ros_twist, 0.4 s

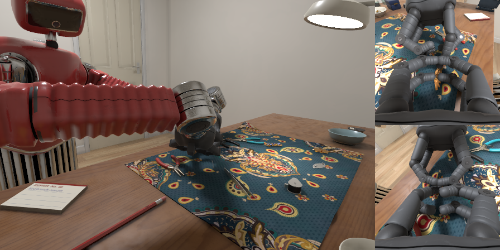R 621 -214 22, 9 80 -59, 98 -18 -10, 0, tips 0 -1 147, 18 11 108, -18 11 108, -18 -11 108. L 626 -206 20, -27 -85 -46, -95 31 0, 0, tips 19 5 131, 18 -5 132, -18 -11 130, -18 8 128. Camera 594 -757 222, 0 97 -25, 100 1 2

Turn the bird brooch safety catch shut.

right_twist: {linear: {x: 0.005, y: -0.003, z: -0.005}, angular: {x: 0.00, y: 0.00, z: 0.00}}
right_gripper: {position: 0.000}
right_thumb: {thumb_x: 0.000, thumb_y: 0.000, thumb_z: 0.000}
right_index: {index_x: 0.000, index_y: 0.000, index_z: 0.000}
right_middle: {middle_x: 0.000, middle_y: 0.000, middle_z: 0.000}
right_ring: {ring_x: 0.000, ring_y: 0.000, ring_z: 0.000}
left_twist: {linear: {x: 0.000, y: 0.000, z: 0.000}, angular: {x: 0.00, y: 0.00, z: 0.00}}
left_gripper: {position: 0.000}
left_thumb: {thumb_x: 0.000, thumb_y: 0.000, thumb_z: 0.000}
left_index: {index_x: 0.000, index_y: 0.000, index_z: 0.000}
left_middle: {middle_x: 0.000, middle_y: 0.000, middle_z: 0.000}
left_ring: {ring_x: 0.000, ring_y: 0.000, ring_z: 0.000}
